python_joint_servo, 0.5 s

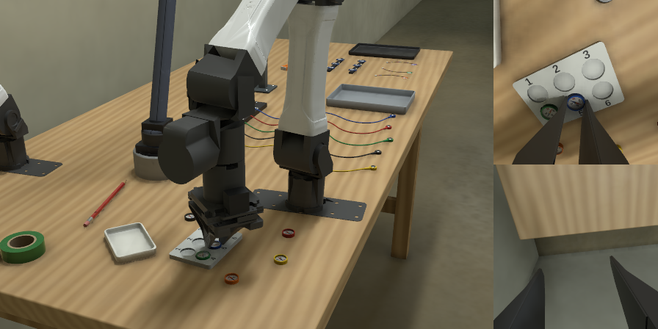R joints 0 22 77 78 88 -1, 398 -294 922, 4 3 -100, -2 100 3, 75. L joints 17 -6 134 52 90 61, 242 205 819, 0 0 -100, -69 72 0, 19. Camera 951 496 1264, -87 -29 -39, -31 95 -1
right.servo_j([0.005, 0.388, 1.351, 1.362, 1.542, -0.014])
right.gripper.move(0.075)
left.servo_j([0.295, -0.103, 2.339, 0.902, 1.575, 1.060])
left.gripper.move(0.019)

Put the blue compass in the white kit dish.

left.servo_j([0.346, -0.102, 2.270, 0.979, 1.574, 1.100])
left.gripper.move(0.017)
